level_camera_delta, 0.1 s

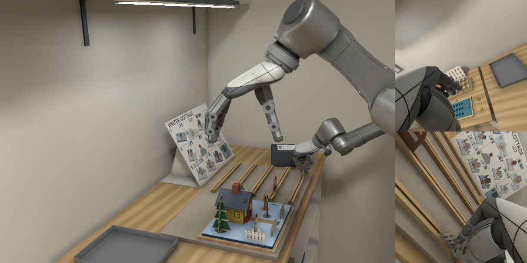R 421 614 1556, 15 93 35, -91 0 40, 0, tips 17 41 134, 18 57 136, 7 47 80, -10 43 71. L 85 216 741, 0 100 0, 99 0 -13, 104, tips 9 10 133, 25 -112 135, 6 -113 135, -11 -113 131. Base. Camera 1465, -1 27 96, 100 3 0

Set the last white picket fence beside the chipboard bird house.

R500499499500500500500t501505499i501493498m500500496r500500497 L500500500500500500500 B500500500
